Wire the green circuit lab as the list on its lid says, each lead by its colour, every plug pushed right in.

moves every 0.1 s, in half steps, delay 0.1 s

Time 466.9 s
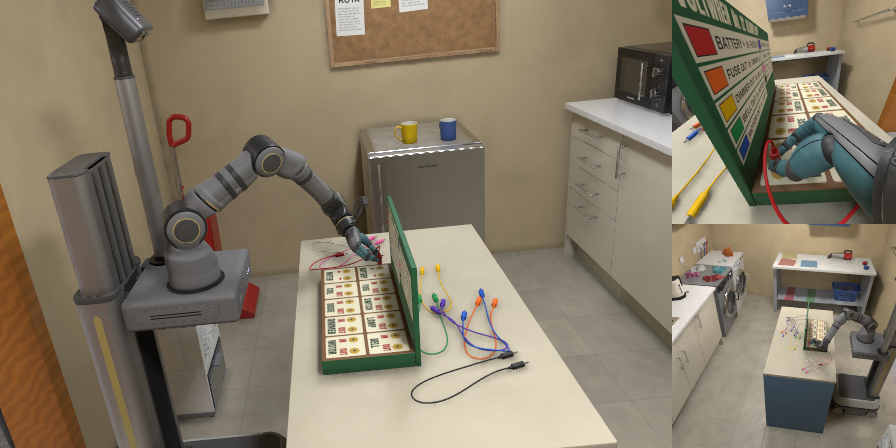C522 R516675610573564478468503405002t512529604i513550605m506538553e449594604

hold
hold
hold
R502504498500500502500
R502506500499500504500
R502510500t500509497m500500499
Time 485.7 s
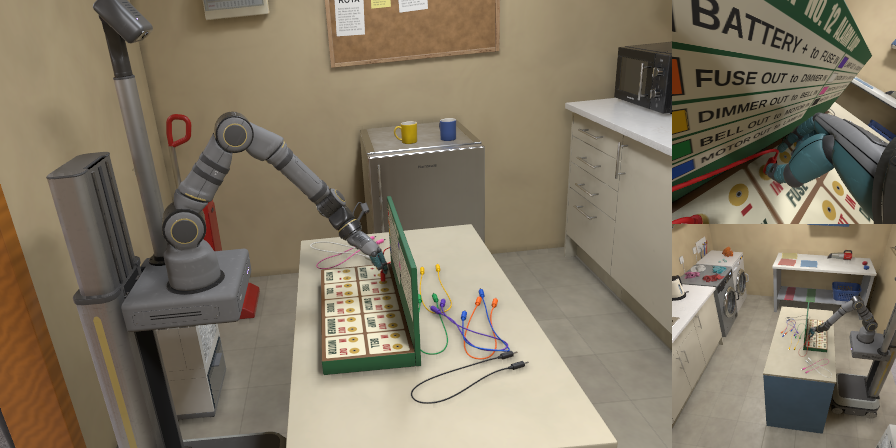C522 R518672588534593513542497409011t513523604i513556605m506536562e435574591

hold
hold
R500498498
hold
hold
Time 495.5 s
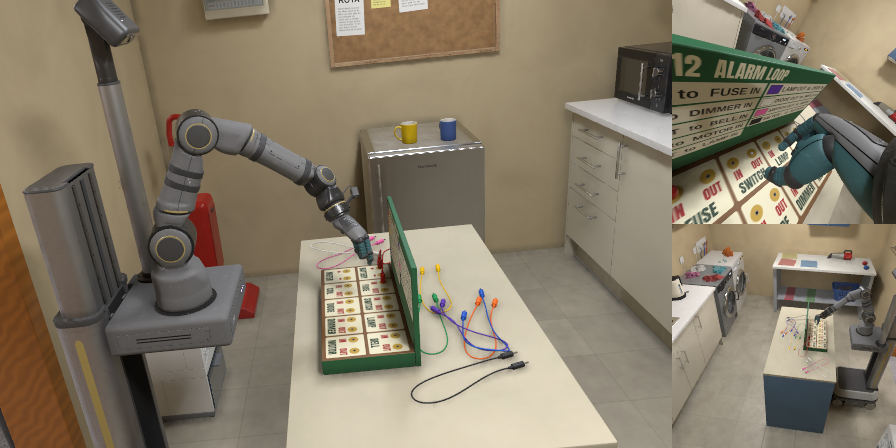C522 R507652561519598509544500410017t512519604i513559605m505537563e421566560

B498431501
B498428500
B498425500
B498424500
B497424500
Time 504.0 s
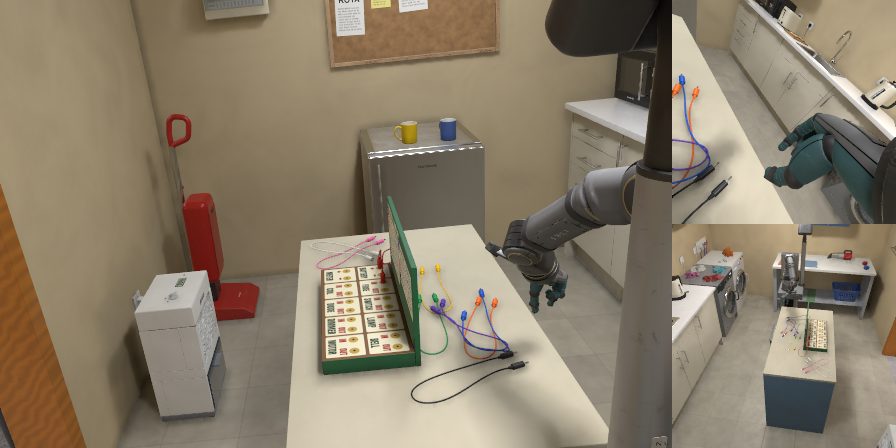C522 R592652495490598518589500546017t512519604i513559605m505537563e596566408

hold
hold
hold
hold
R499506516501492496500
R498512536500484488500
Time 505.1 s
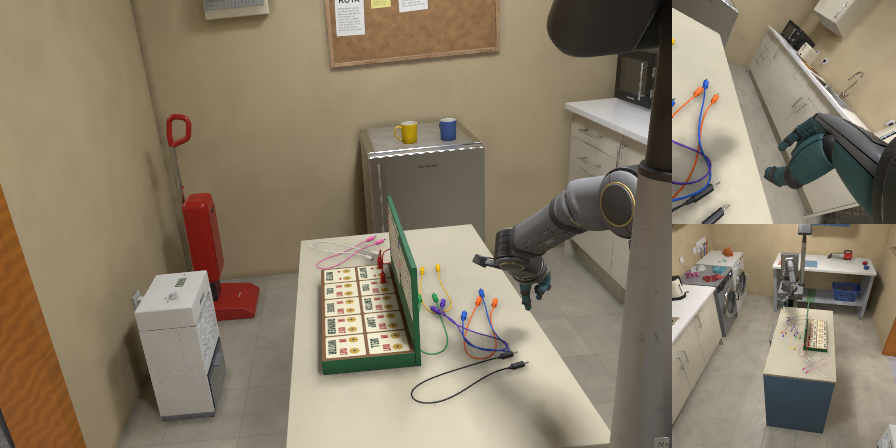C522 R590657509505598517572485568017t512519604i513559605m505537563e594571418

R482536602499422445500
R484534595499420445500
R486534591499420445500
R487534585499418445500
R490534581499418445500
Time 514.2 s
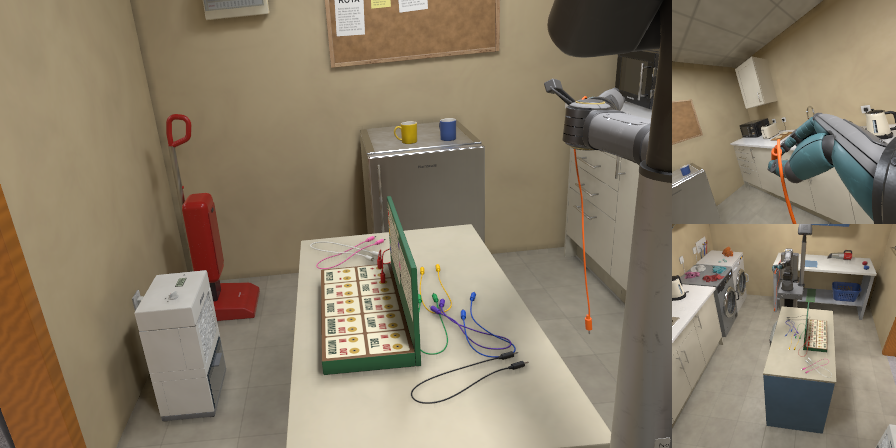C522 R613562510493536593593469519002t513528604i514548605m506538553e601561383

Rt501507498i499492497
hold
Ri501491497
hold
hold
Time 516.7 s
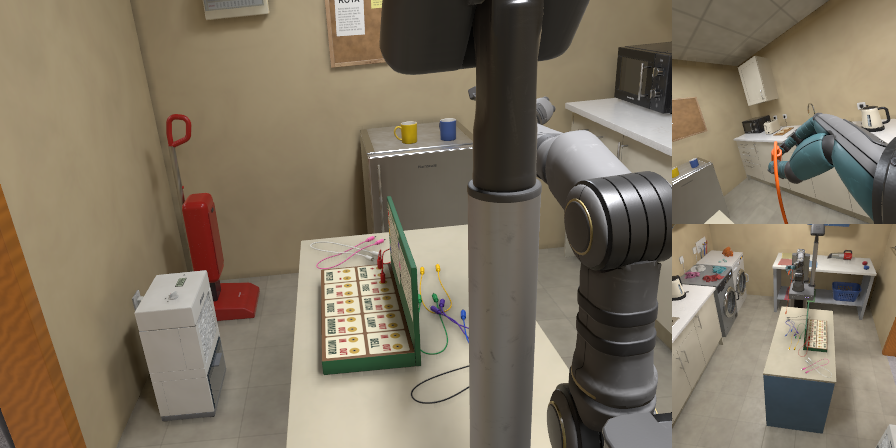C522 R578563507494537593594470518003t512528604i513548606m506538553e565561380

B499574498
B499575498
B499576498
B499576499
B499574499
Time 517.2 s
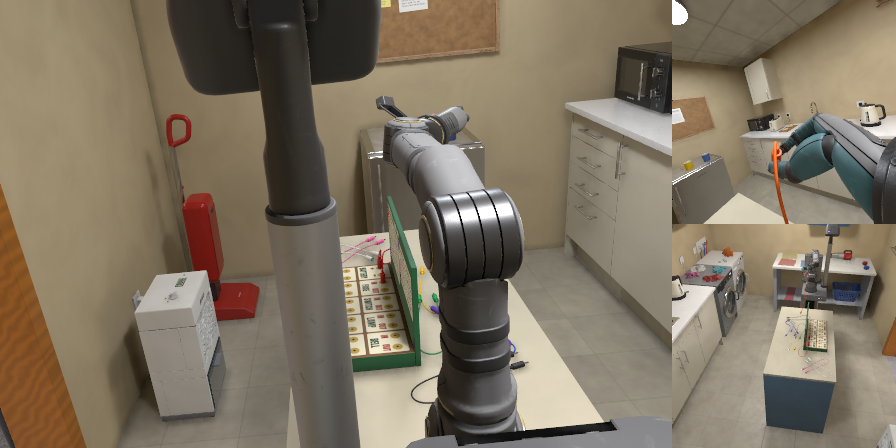C522 R541563505494537593594470518003t512528604i513548606m506538553e527561378

B499572499
B499568499
B499564499
B499559499
B499554499
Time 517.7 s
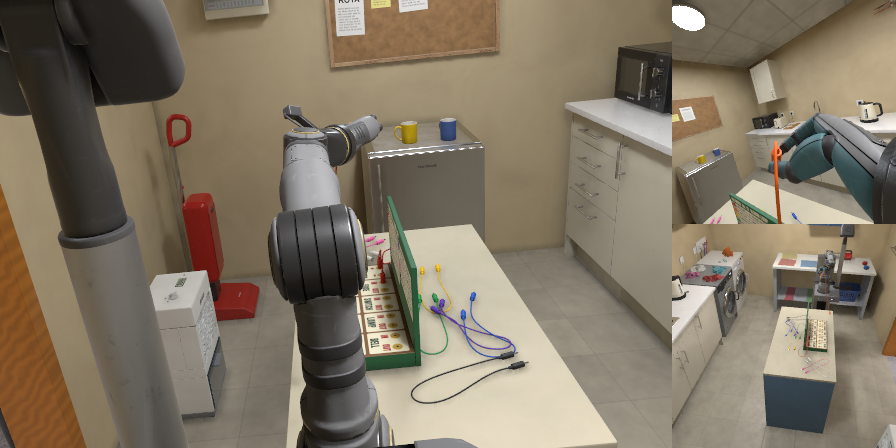C522 R506563503495537593594470517003t512528604i513548606m506538553e491561376

B499547499
B500539499
B500531499
B500524499
B499516500
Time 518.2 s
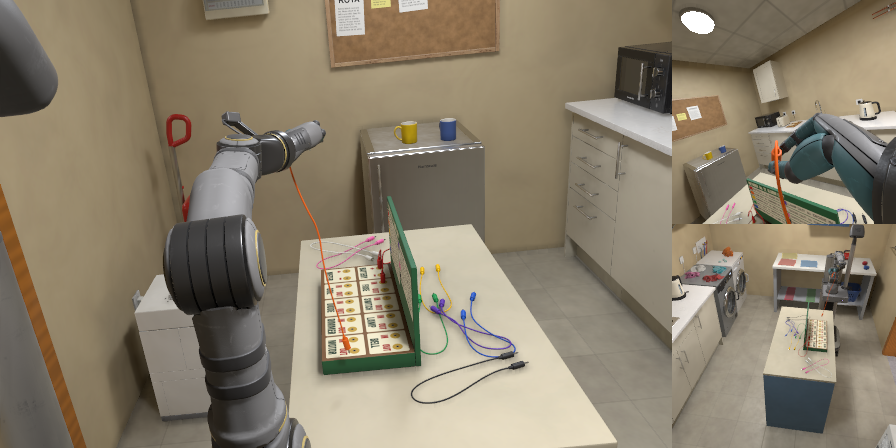C522 R483563502495537593594470517003t512528604i513548606m506538553e469561375

hold
B500503497
B500505491
B500510483
B500514476
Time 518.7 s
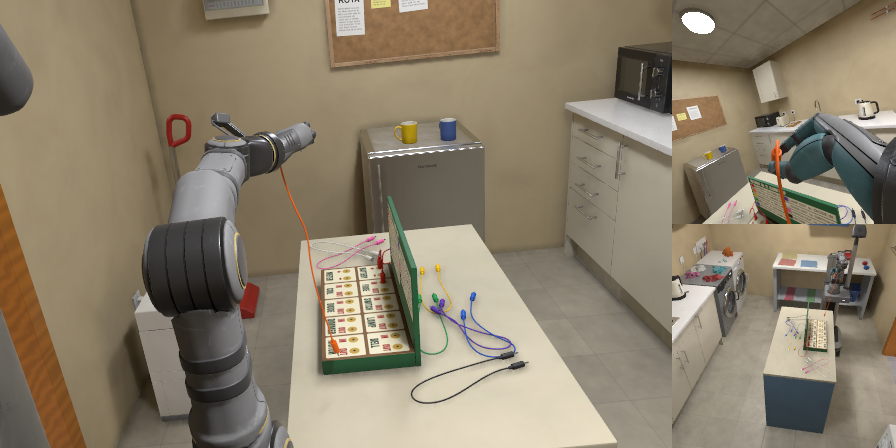C522 R481563501496537593594470516003t512528604i513548606m506538553e464561375

B501518469
B501522462
B501526456
B501530449
B502534443
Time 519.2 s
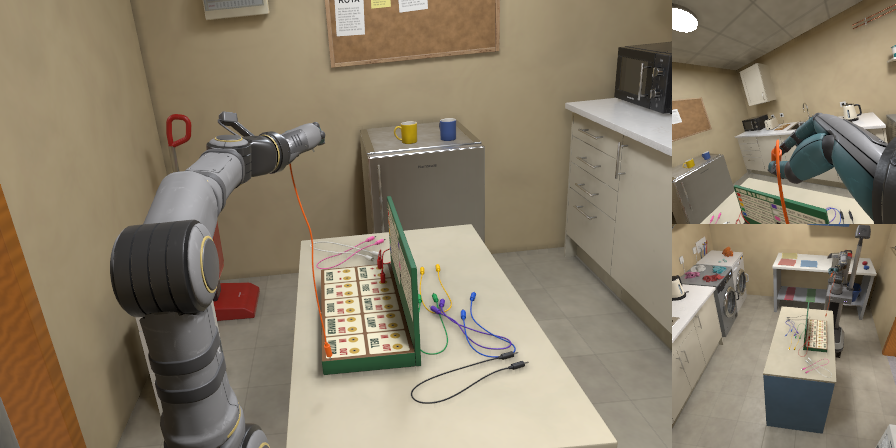C522 R487563499507537593595470505003t512528604i513548606m506538553e456561375

B502537437
B503539432
B503542428
B503545424
B503547420
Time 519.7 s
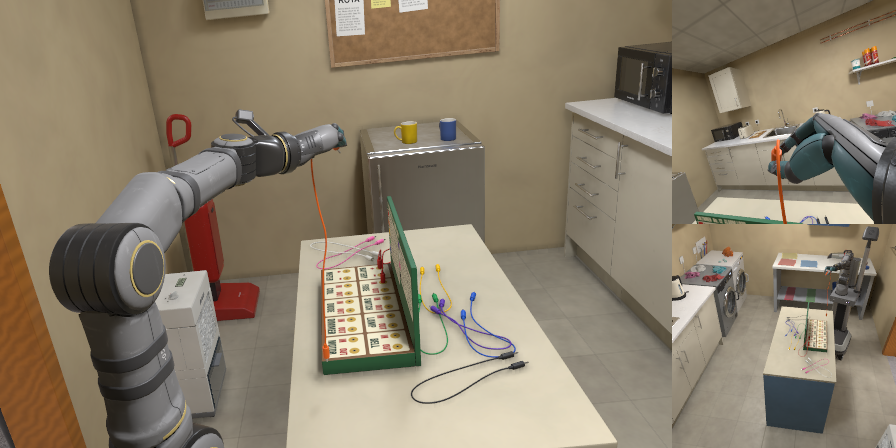C522 R498563492527537589594470483003t512528604i513548606m506538553e440561379

R500500502 B504548416
B504550414
B504551412
B504552411
B504553410
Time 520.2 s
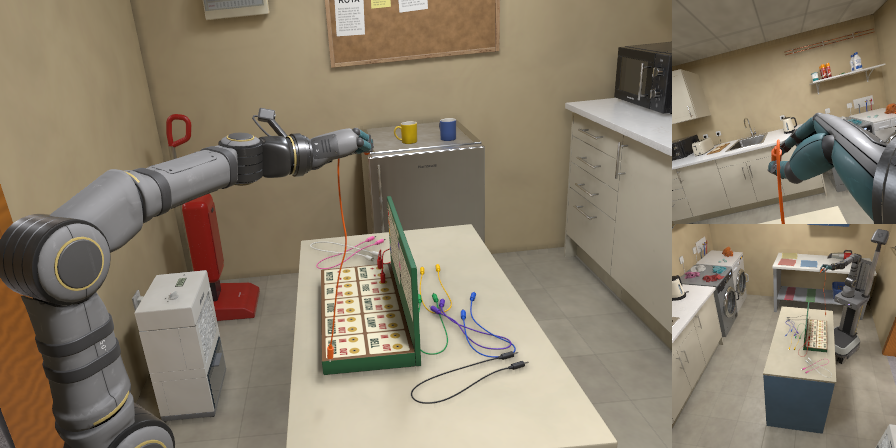C522 R510563480552537577585470456003t512528604i513548606m506538553e422561389

B504553410
B505552410
B505551412
B504550414
B503549416
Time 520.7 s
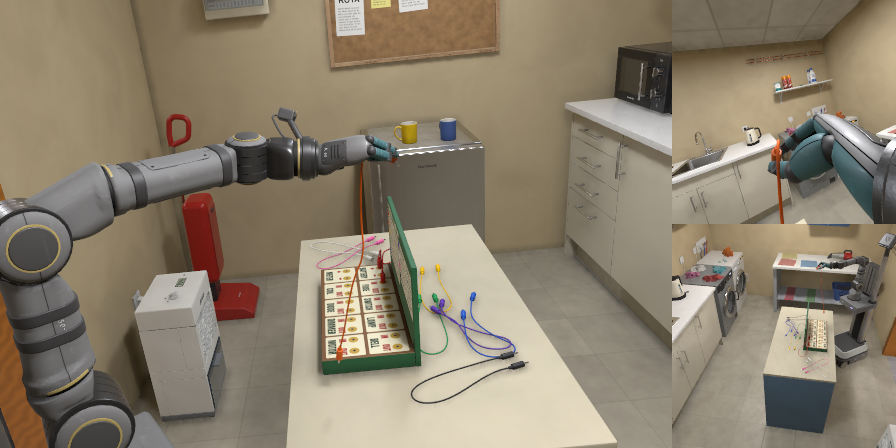C522 R518563465572537559569470434003t512528604i513548606m506538553e406561405

B503547419
B503545423
B503543427
B503540431
B503537436
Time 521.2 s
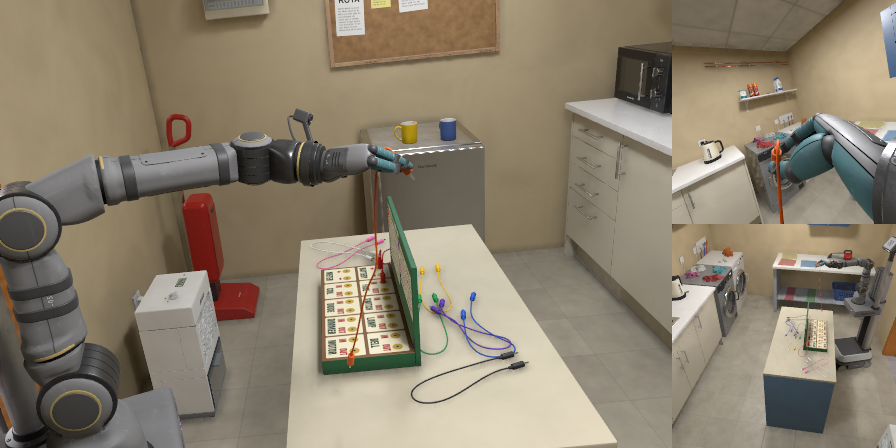C522 R522563448587537533545470416003t512528604i513548606m506538553e397561423

B502534442
B501530448
B501527454
B501523461
B501519468
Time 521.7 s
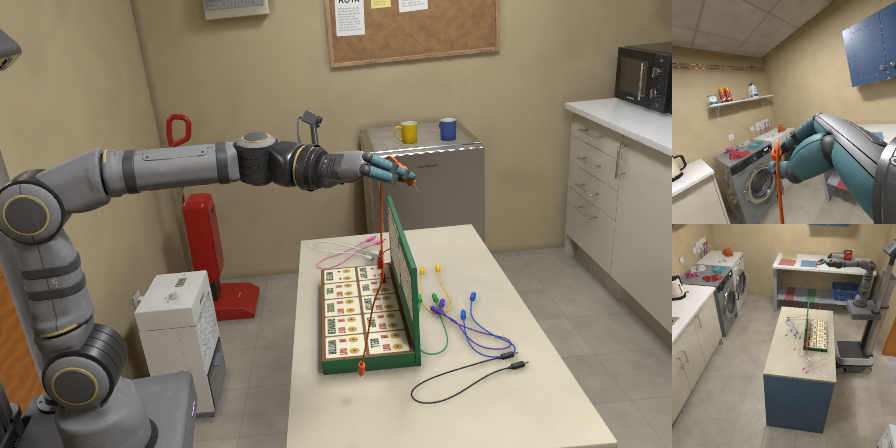C522 R521563436592537515527470409003t512528604i513548606m506538553e394561436

B500514475
B500510482
B500506490
B500504496
B501510500
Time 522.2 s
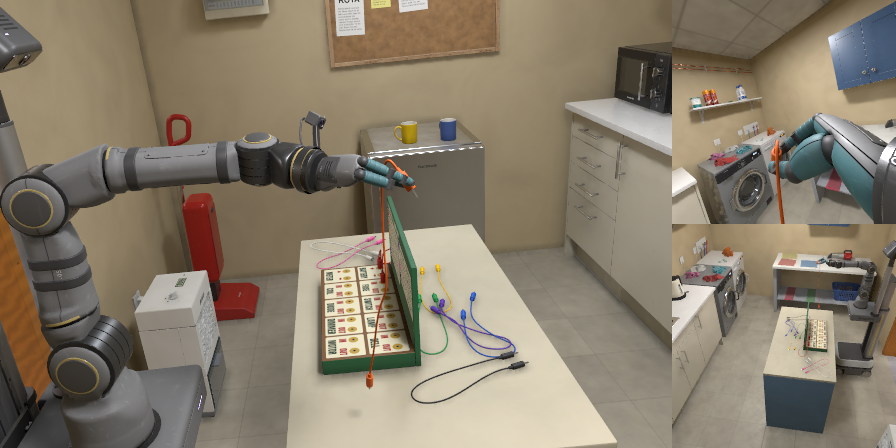C522 R520563431593537508520470407003t512528604i513548606m506538553e394561442

B502522500
B504536501
B505548501
B506557501
B506563500
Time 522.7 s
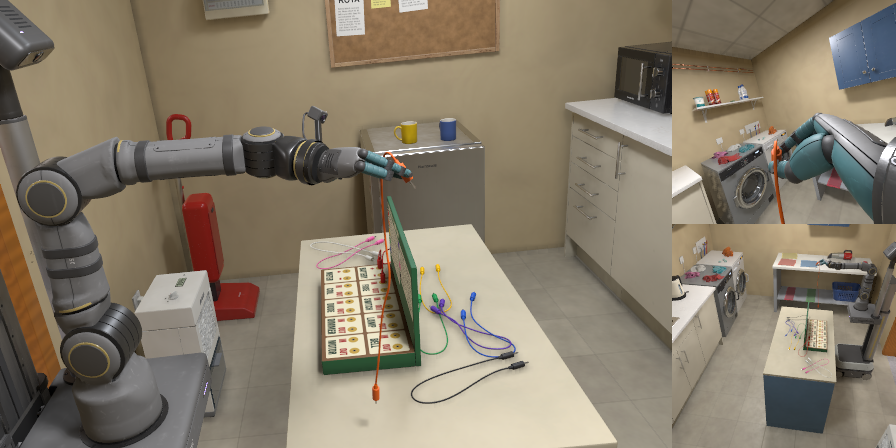C522 R521563441593537508520470407003t512528604i513548606m506538553e394561456

B507566500
B507567501
B507563501
B506557501
B505548500
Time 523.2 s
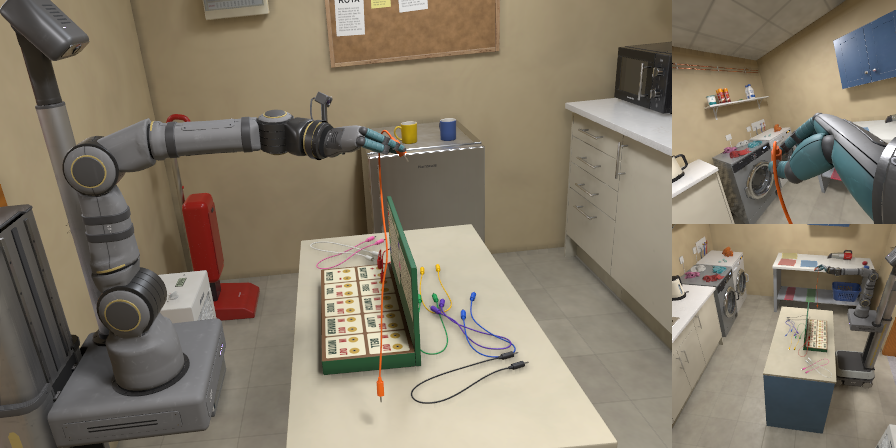C522 R523563478592537508520470407003t512528604i513548606m506538553e396561489

B503537500
B502524500
hold
hold
hold
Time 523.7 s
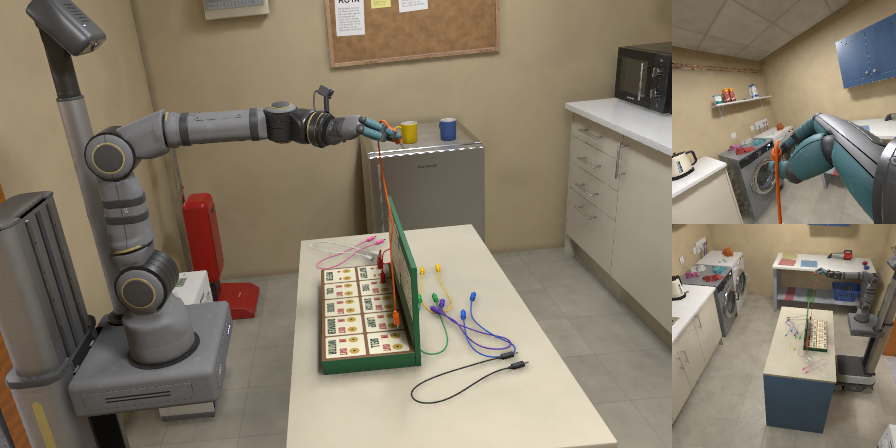C522 R523563495593537508520470407003t512528604i513548606m506538553e396561505

hold
hold
hold
hold
hold
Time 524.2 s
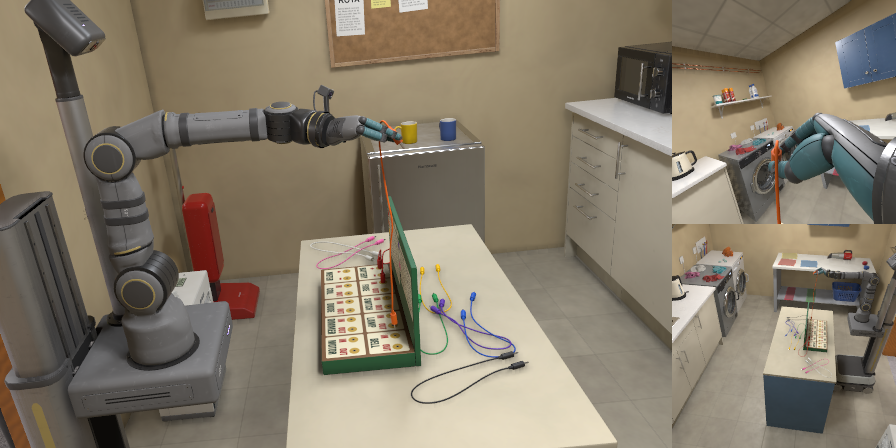C522 R523563494592537508520470407003t512528604i513548606m506538553e396561505

hold
hold
R489506494501506504500
R472514485502512511500
R444528470505528519500
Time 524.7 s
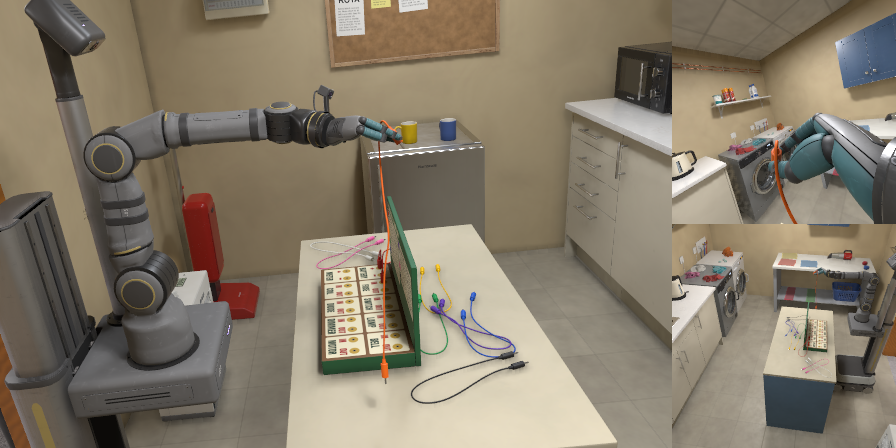C522 R523563494592537508520470407003t512528604i513548606m506538553e396561505

R420542460507542530500
R408568468511554541500t502509498i502490497m500499501
R411590487514558547500t502511497i502489496
R432612521519556546500t502513496i502487495
R455622549521548540500t502514495i502486494m500500499
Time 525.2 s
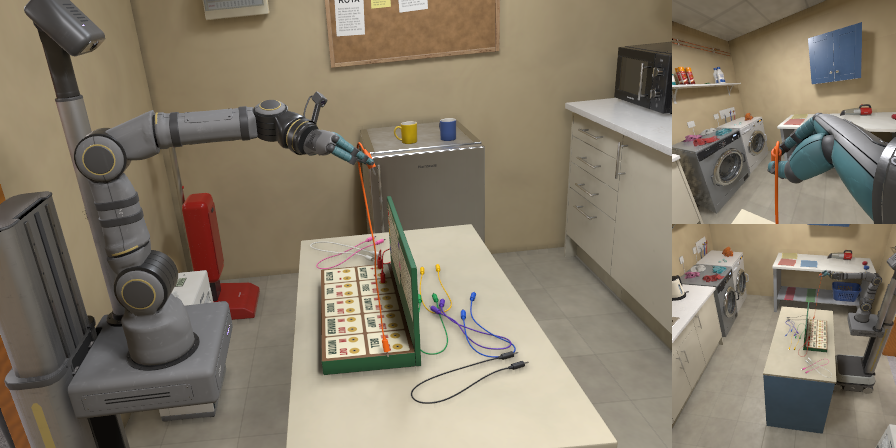C522 R509572488583554487500477403003t512527605i514548606m506537553e392561505

R474628569524538526500t502516495i503484494
R483628578525526510500t502517494i503483493
R484626582524512492500
R482622582524498478500t503517494
R480618582522486467500
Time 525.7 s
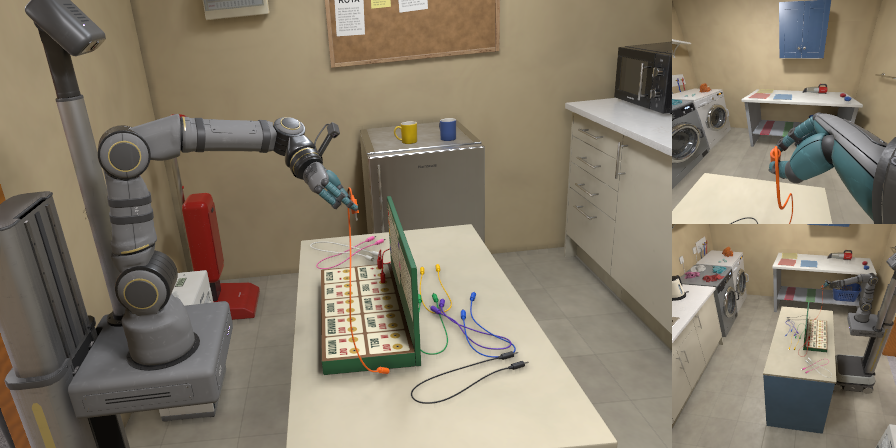C522 R502594498569569478480489403002t511528604i518547606m506537552e401561507

R480614582523478463500
R480614584520476467500
R479616588516476476500
R480618590512482490500
R482620592509490506500
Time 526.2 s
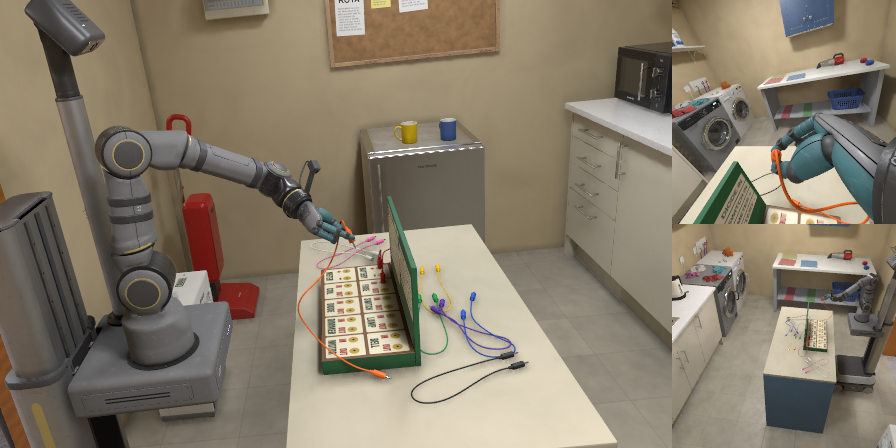C522 R499619517585553496490507401000t509530604i519546606m506537552e400561508

R484622595504498521500t505511497i496489495
R484624595500504533500t505506499i496493497
R484626595497506540500i496492497
R484626593493508541500m500500501
R487620575492508537500
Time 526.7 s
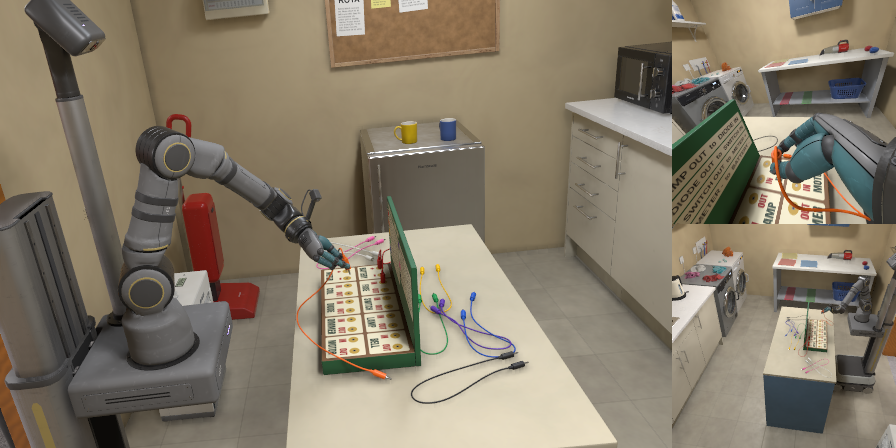C522 R495643535578563499492509401003t510528604i515548606m506537552e419566515

R491608555489506531500
R495580530492504521500
R498550514494502513500
R500524502
R500510498
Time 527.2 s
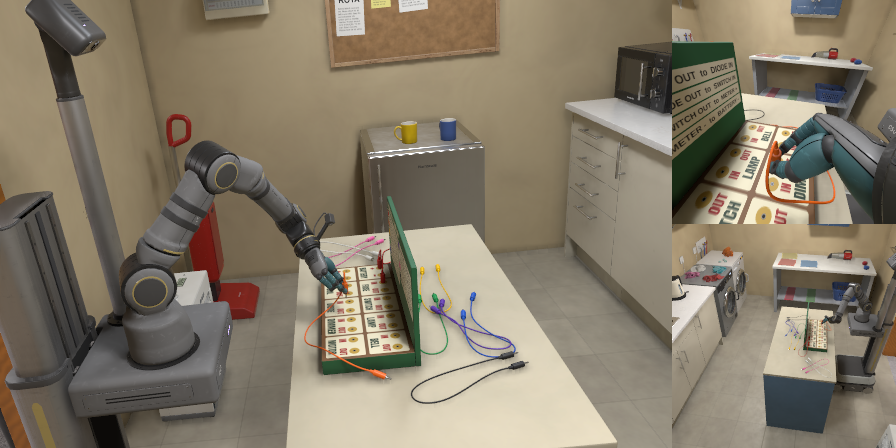C522 R493662546564576492487501401003t512527605i513548606m506537553e436577524

hold
hold
hold
hold
hold
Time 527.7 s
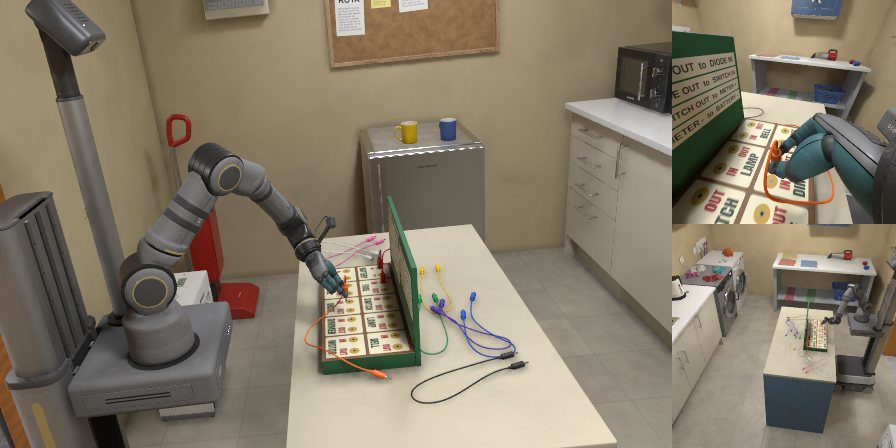C522 R493664546563577491486500401003t512527605i513548606m506537553e437578525

hold
R506512491502500500500
R509524481506502499500
R513532474508502499500
R513534472508502499500
R508524477
R504514487
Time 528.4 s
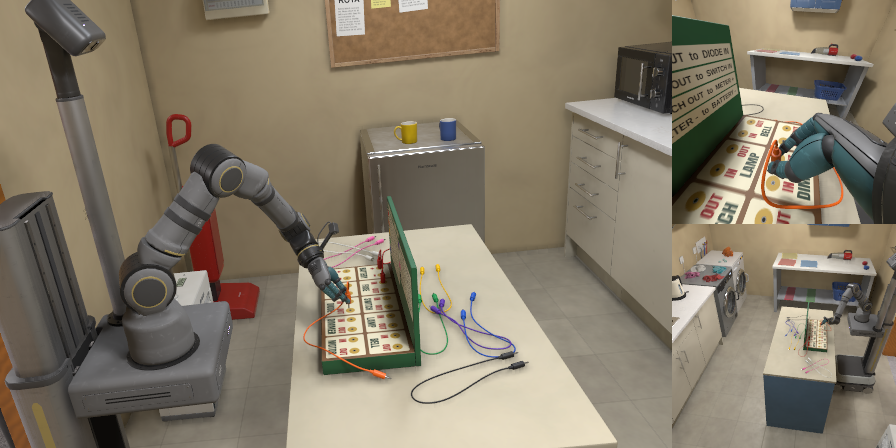C522 R494667544564577493486503401003t512527605i513548606m506537553e438579524

hold
hold
hold
hold
hold
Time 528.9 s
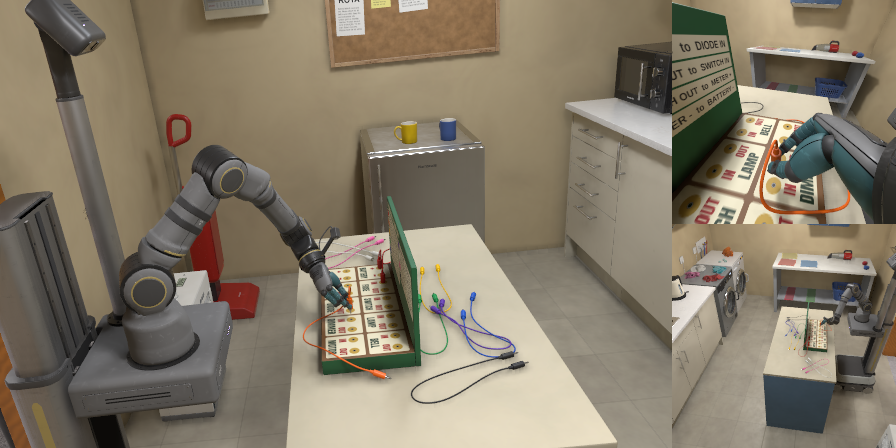C522 R495670542563577494486504401003t512527605i513548606m506537553e438579523

R501508504500500498500
R500518510
R500524514
R500524512
R501522508
R500516502
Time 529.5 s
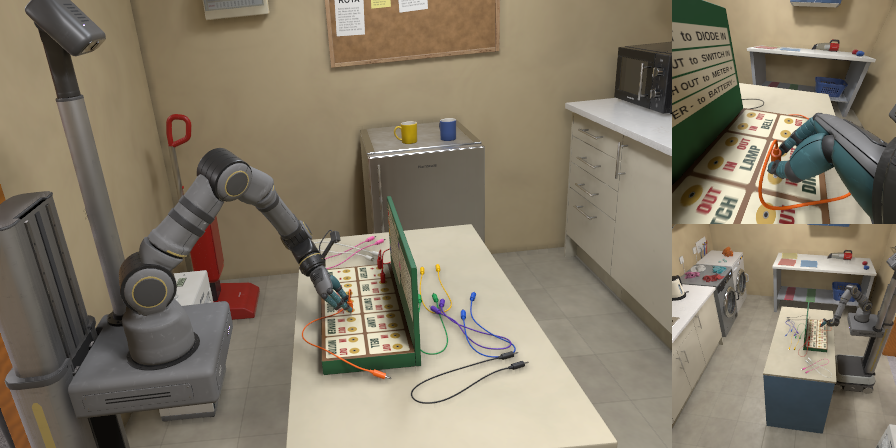C522 R495673544564577494486504401003t512527605i513548606m506537553e440581525

R500514500
R500510498
R500510498
R500508498
R500506500
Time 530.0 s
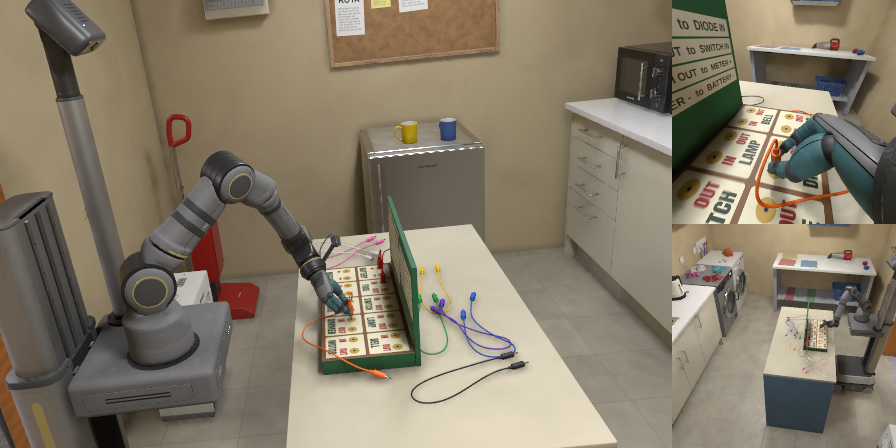C522 R495676544564576494486504401003t512527605i513548606m506537553e441583526

hold
hold
R502502498t500511496i502489496
Rt500513496i502488496
Rt500514496i502486495
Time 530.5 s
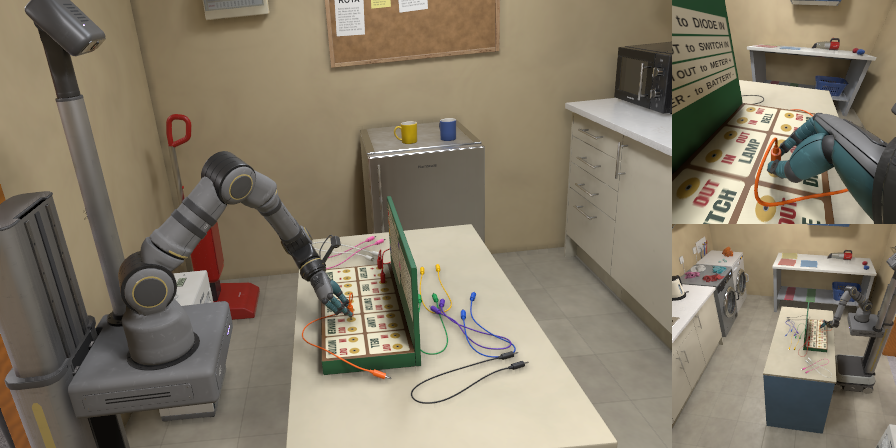C522 R495676544564576494485504401003t513527605i513548606m506537553e442584527

Rt501516494i503484493
R500504498498500500500t501518494i503482492m500500499
R500506500
R500510500
R500512498
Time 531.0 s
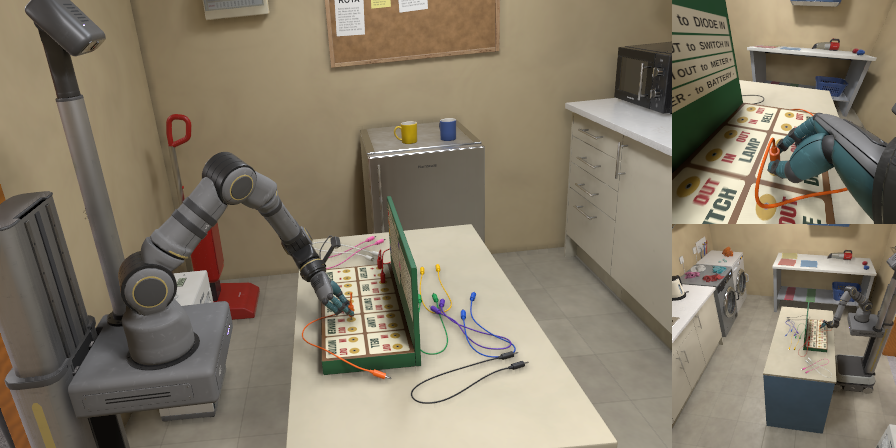C522 R495677544564576494486504401002t512528605i518546606m506537553e442584527

R501516496
R501518496
R501520496t504518494i498484493
R501520496
R501522496t507518494
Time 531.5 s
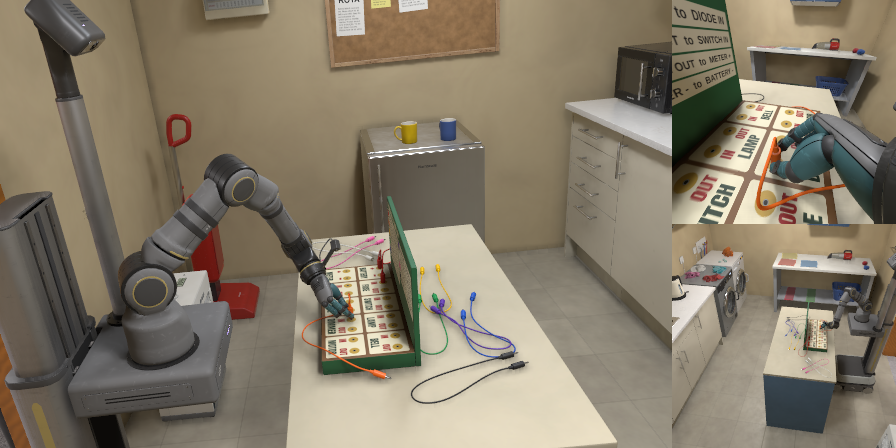C522 R495679544565576493486504401002t510528604i516547606m506537552e443585528

R502522498500500500500
R502522500t502518494
hold
R504520499
hold
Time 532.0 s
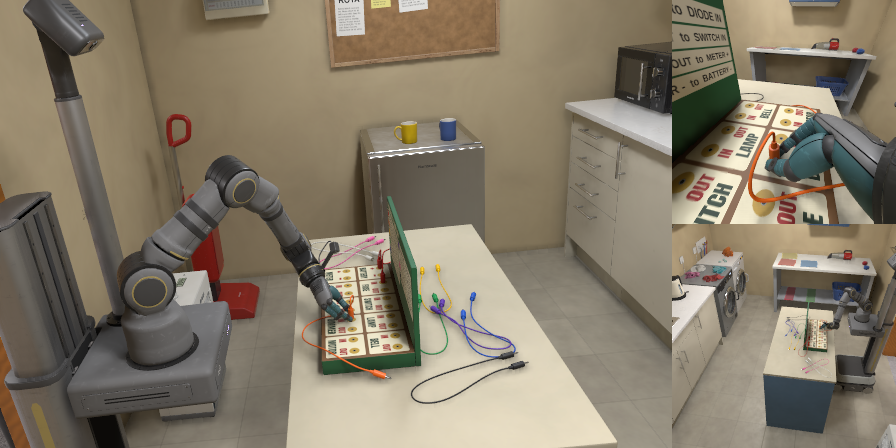C522 R494680544566575493485503401002t516527605i514547606m506537552e443586529

hold
R500510498500500502500t499514495i502487495
R498502498500500500500t499505499i500496499
R498498498t500499500i500501500
R498496498502500502500i499502500
R502490500502500513500t500499500i500502500
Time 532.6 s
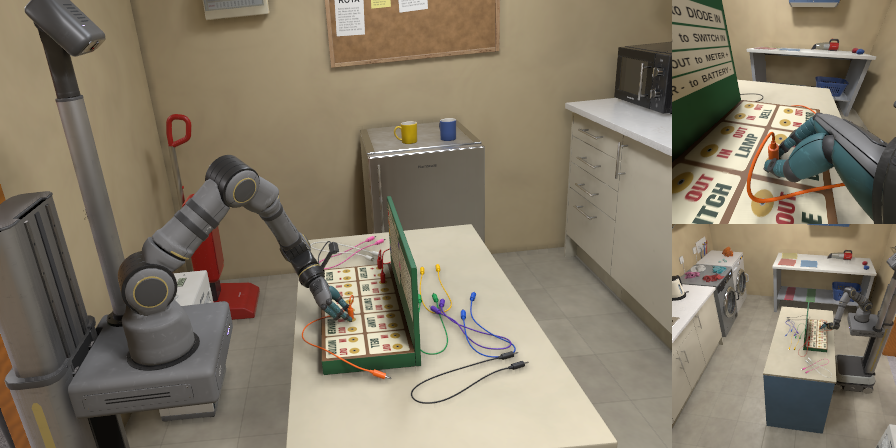C522 R494680544566575493485503401005t517525605i514547606m506537552e443586529

R504480501502500525500t500498500i500502500
R508470499504500537500t499495499i499507499m500500502
R510464500504500547500t498495499i499508499m500498503
R514460500505500554500t497498500i499506500m500500505
R514460500504498558500t497501500m500500505
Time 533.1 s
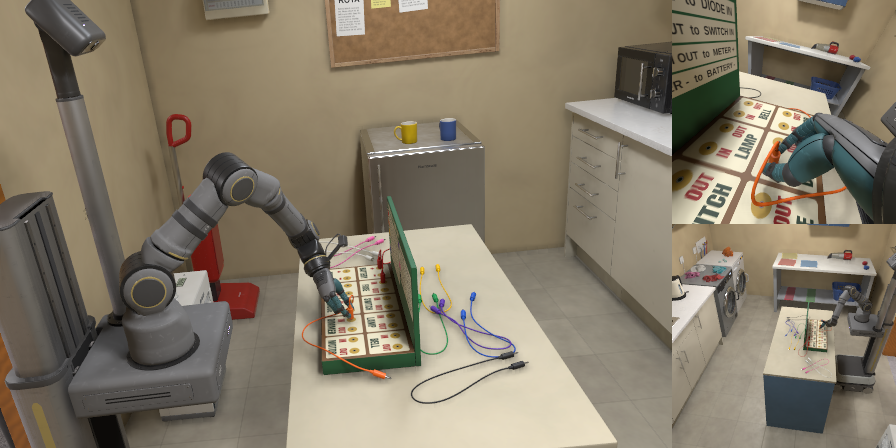C522 R494676544550586494485502401012t516521604i513555605m506536554e443584525

R512464500505498554500m500500505
R510470500505498543500m500500505
R506480499503500529500
Rt499500500
hold
